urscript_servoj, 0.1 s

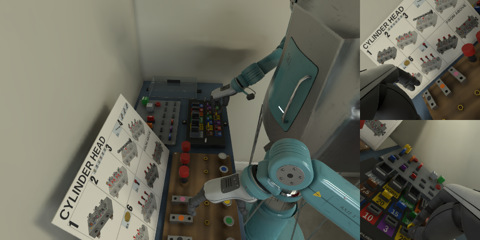R joints -24 42 -29 131 -19 -60 63, 278 -238 48, 9 0 -100, 99 -10 9, 0, tips 16 38 124, 17 53 126, 6 45 62. L joints -20 28 1 144 15 -82 22, 306 274 148, -3 0 -100, -100 0 3, 96, tips 15 12 123, 21 -106 124, 4 -106 125. Torso joints 417. Base. Camera 374 547 647, 6 -76 -64, -100 -8 0
servoj([-0.4158, 0.7386, -0.5120, 2.2789, -0.3387, -1.0557, 1.1013]) # right
rq_move(255) # right
set_thumb([0.016, 0.038, 0.124]) # right
set_index([0.017, 0.053, 0.126]) # right
set_middle([0.006, 0.045, 0.062]) # right
servoj([-0.3520, 0.4924, 0.0223, 2.5097, 0.2698, -1.4378, 0.3823]) # left
rq_move(0) # left
set_thumb([0.015, 0.012, 0.123]) # left
set_index([0.021, -0.106, 0.124]) # left
set_middle([0.004, -0.106, 0.125]) # left
set_torso([0.417])
set_base([0.000, 0.000, 0.0000])

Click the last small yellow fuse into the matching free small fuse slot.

servoj([-0.4105, 0.7351, -0.5165, 2.2703, -0.3397, -1.0538, 1.1013]) # right
set_thumb([0.017, 0.047, 0.121]) # right
set_index([0.018, 0.044, 0.122]) # right
servoj([-0.3524, 0.4923, 0.0219, 2.5089, 0.2691, -1.4368, 0.3821]) # left
